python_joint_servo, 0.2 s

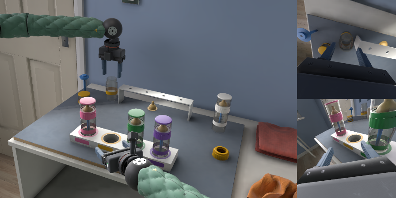R joints 86 56 -107 135 -16 -7 -89, 572 0 74, 27 94 -22, 96 -27 0, 86. L joints 104 51 -101 88 -81 89 -119, 864 368 146, 0 0 -100, 41 -91 0, 66. Torso joints 488. Base. Camera 63 -633 675, 65 61 -45, 71 -70 6
right.servo_j([1.508, 0.972, -1.875, 2.359, -0.283, -0.128, -1.547])
right.gripper.move(0.086)
left.servo_j([1.813, 0.884, -1.770, 1.542, -1.422, 1.557, -2.079])
left.gripper.move(0.066)
torso.move(0.488)
base.move(0.000, 0.000, 0.000)

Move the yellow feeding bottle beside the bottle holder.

left.servo_j([1.794, 0.887, -1.774, 1.548, -1.434, 1.538, -2.076])
